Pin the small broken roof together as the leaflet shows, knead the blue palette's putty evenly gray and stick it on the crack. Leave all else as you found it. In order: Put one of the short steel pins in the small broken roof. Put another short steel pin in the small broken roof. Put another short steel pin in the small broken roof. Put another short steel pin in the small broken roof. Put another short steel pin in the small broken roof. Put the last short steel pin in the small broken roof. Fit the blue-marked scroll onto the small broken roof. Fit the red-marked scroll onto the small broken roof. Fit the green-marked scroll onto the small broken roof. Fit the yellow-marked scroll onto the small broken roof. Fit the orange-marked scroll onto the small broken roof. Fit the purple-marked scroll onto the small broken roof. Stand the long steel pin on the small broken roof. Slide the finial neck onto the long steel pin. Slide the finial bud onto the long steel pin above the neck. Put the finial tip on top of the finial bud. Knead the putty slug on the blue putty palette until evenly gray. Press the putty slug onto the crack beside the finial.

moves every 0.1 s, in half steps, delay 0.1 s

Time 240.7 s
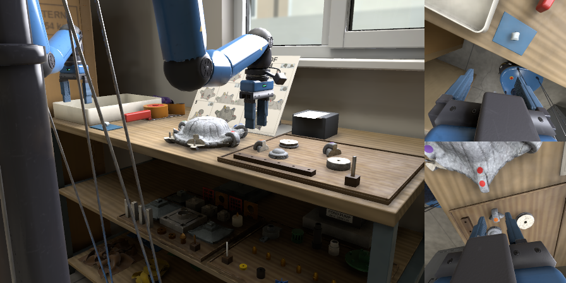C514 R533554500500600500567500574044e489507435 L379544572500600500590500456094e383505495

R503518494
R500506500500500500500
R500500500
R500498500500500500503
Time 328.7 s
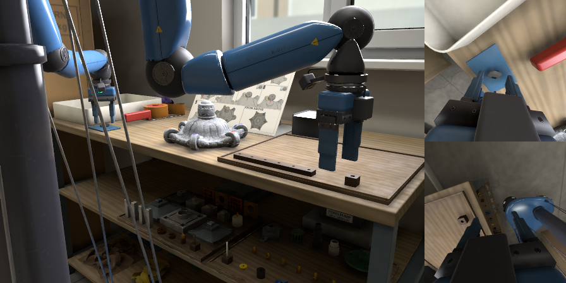C514 R559549406500600500426500433071e482508422 L398566585500600500599500512050e388501506

hold
L500502500
hold
L500504498500500500531
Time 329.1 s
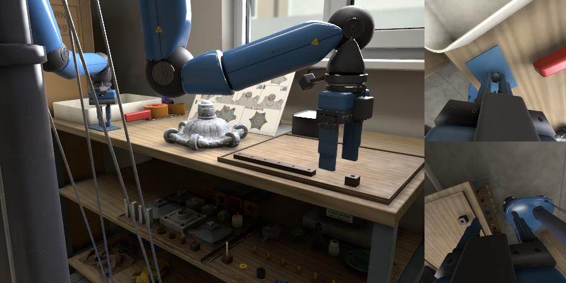C514 R559549406500600500426500433071e482508422 L398568585500600500599500515019e388500506

hold
L500502500498504500500
L500502500498522500500
L500502500500546500500
L500500500500574500500
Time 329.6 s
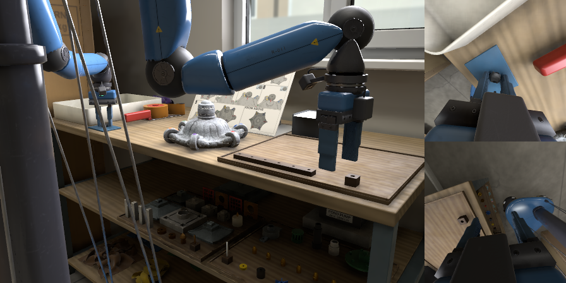C514 R559549406500600500426500433071e482508422 L398569585500600500600500508036e388500507

L500498498500598500500
L500496498500608500500
L500496500500610500460
L500496502500610500460
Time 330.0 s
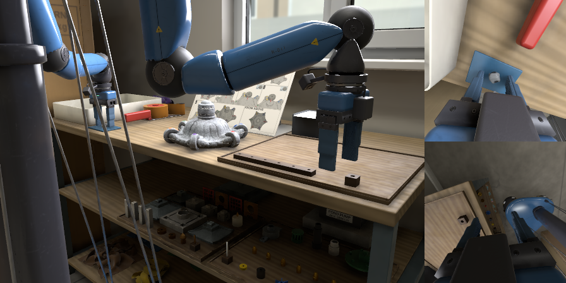C514 R559549406500600500426500433071e482508422 L398569585500600500582500443050e388501506

L500496500500604500460
L500498500500576500500
L500500500500542500462
L500498500500518500500
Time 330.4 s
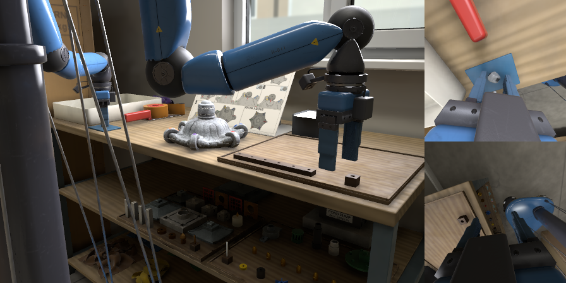C514 R559549406500600500426500433071e482508422 L398568585500600500523500403032e388501506

hold
hold
L500502500500500500500
hold
